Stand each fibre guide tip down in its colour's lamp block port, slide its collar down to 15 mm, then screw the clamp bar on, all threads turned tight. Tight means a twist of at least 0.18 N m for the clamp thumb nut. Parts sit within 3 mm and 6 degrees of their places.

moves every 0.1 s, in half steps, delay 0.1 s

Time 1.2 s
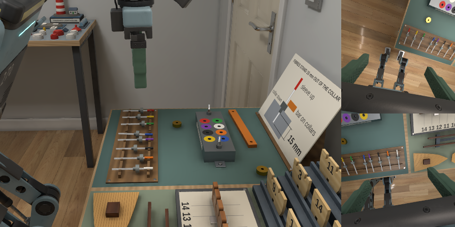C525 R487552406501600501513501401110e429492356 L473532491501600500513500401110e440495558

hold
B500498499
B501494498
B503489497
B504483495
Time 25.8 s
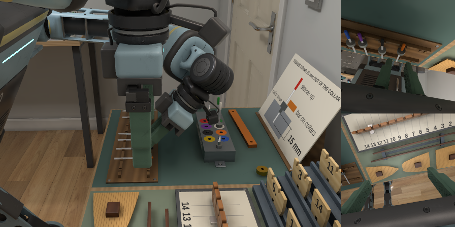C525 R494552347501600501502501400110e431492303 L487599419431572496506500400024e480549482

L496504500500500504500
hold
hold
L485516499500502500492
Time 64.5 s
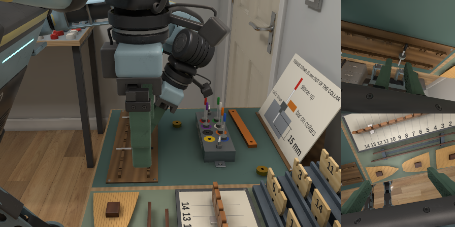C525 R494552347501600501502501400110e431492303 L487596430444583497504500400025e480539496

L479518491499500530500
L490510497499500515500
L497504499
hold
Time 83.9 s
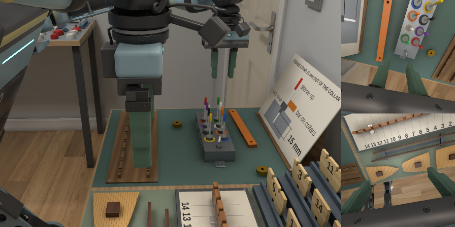C525 R494552347501600501502501400110e431492303 L536575468500600500401500490033e475525513

hold
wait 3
R501500497501496497500
R502500495505494496500e490502491
R503498490507492495500
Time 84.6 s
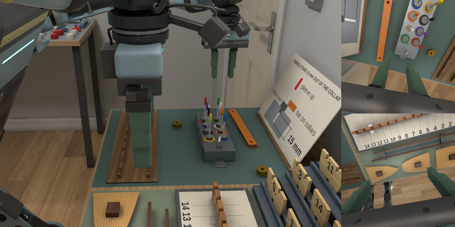C525 R494552347502600501504501400110e430493302 L536575468500600500401500489033e474525513

R503498490506490493500e483506485
R503500490507488491500e479508485 L500502500
R504498488508484488500e476510482
R506498487510482487500e474516478
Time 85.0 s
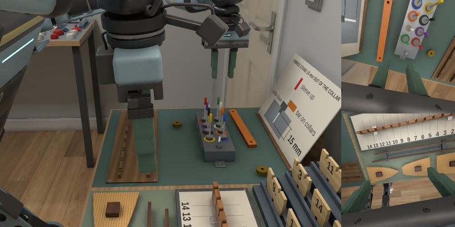C525 R495552344508599508514507401110e426495299 L536576468500600500401500489033e475525513

R506498487511480485500e472518477
R506498487512476482500e468522474
R506498487514474480500e468526472
R506498489513472478500e468530472
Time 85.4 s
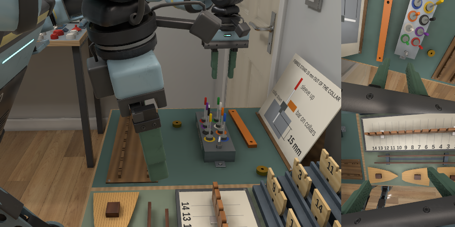C525 R496551342517597518529512405110e419499293 L536575468500600500401500489033e474525513

R510498492511470474500e468534472
R510498494513470472500e469540471
R510498498511468468500e469544471
R511496502512464463500e472550472
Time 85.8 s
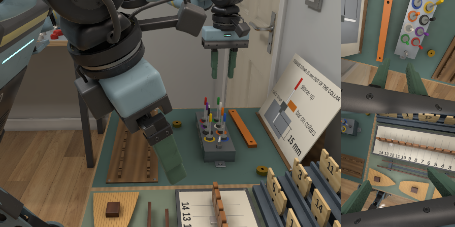C525 R498551340531590532552512415110e412508287 L536575468500600500401500489033e474525513

R514494508511462461500e475554473
R513492512509462458500e477560475
R514490518510464453500e480568476
R516488526510464449500e487578477
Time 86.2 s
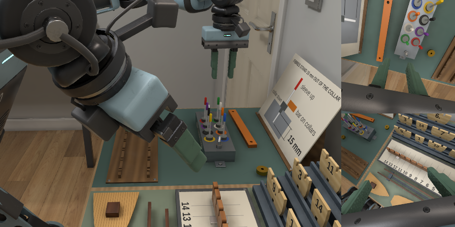C525 R501549342545575548575498434110e407521281 L536575468500600500401500489033e475525513

R517490528514472454500e496592480
R519498527524486469500e508596486
R520508524534500493500e522600491
R521518526540510515500e533598502
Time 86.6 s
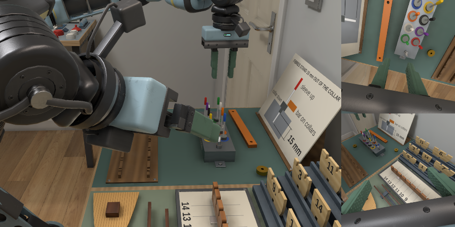C525 R505548348554553565582484445110e409541278 L536575468500600500401500489033e474525513

R521526533544514530500e542596509
R519530544544512541500e552592518
R519528559543508544500e562584527
R520524574537506546500e569570535
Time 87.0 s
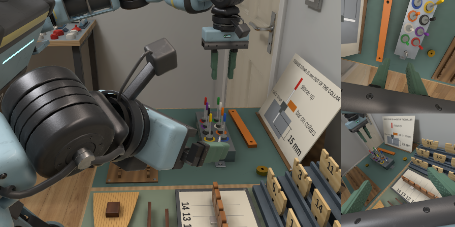C525 R509553356549542576576522439110e420560282 L536575468500600500401500489033e474525513

R516528586530500549500e578560541
R513522589520494546500e581540544
R505524586511490545500e579520542
R500522582501490540500e574504542
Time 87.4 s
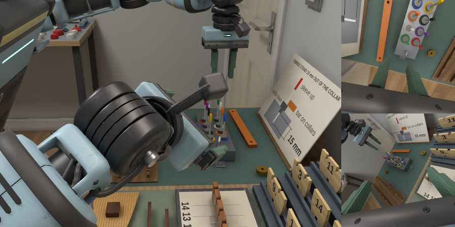C525 R513559374533541585563558448110e437570291 L536576468500600500401500489033e475525513

R495520577493490537500e572492543
R493520576488490537500e570482543
R490520573485490534500e565474541
R487516567480492531500e564466544
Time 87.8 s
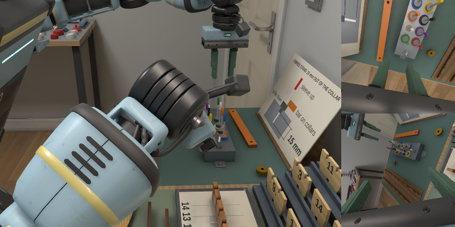C525 R511564393510554583547571448110e452566300 L536575468500600500401500489033e474525513

R487516561475494529500e560460545
R487514554471496524500e557456547
R486516546469498520500e549452543
R487514539469500519500e545448545
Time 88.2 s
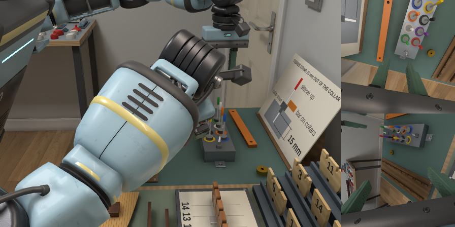C525 R508567405496571570535567435110e465557310 L536576468500600500401500489033e475525513

R490512530465502516500e541442546
R493510522464506512500e534444543
R497508514465508509500e529444542
R499508509466510507500e525442542
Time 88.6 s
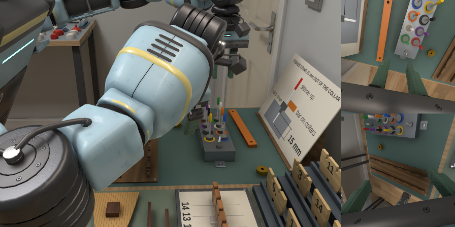C525 R507570410490586550526551418110e472545320 L536575468500600500401500489033e475525513

R500506504467510502500e520446540
R502500499468512500500e514446537
R504500494468512502500e508446531
R507498491471512498500
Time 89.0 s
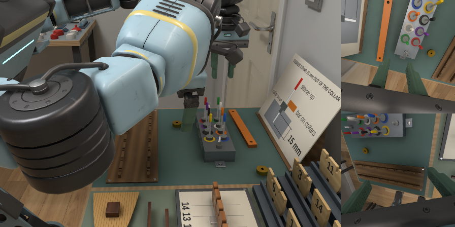C525 R507570411492595531519532407110e476533328 L536575468500600500401500489033e474525513

R507498491473512497500e505456528 Le498498501
R508498488475512497500e501458523
R508492488479512495500e500462522
R506490489481510496500e499468520
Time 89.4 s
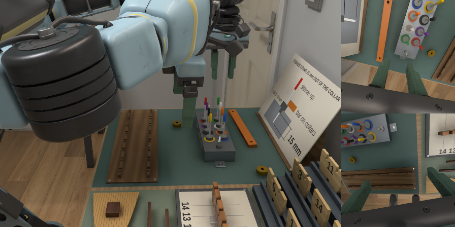C525 R509570408496599513510513401110e476525333 L536576468500600500401500489033e474525513

R507490491485510495500e498470516
R505496492488508496500
R504496494490506497500
R502496495493504498500
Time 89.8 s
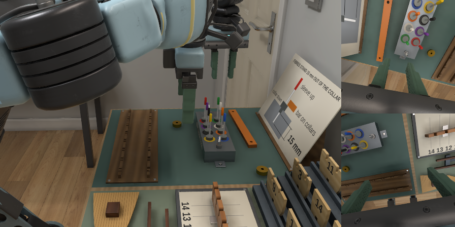C525 R510568406499600502504502400110e476520336 L536576468500600500401500489033e474525513

hold
hold
hold
B505499502
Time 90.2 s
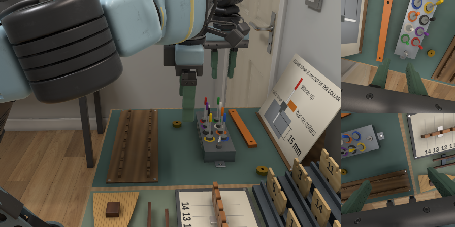C525 R510568406500600500503500400110e476520337 L536575468500600500401500489033e474525513

B515496506
R504502499500500500500 B524493510
B524493511
B514496506
